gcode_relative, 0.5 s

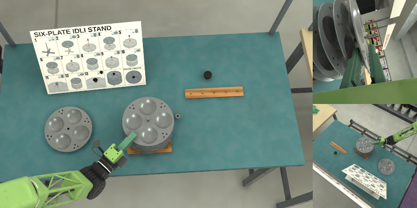R 1236 -58 155, 98 19 0, 0 0 100, 16. Base. Camera 1049 -409 1497, 22 28 -93, 79 -61 1

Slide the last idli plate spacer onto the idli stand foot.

G91 G1 X-31.9 Y-6.0 Z4.5
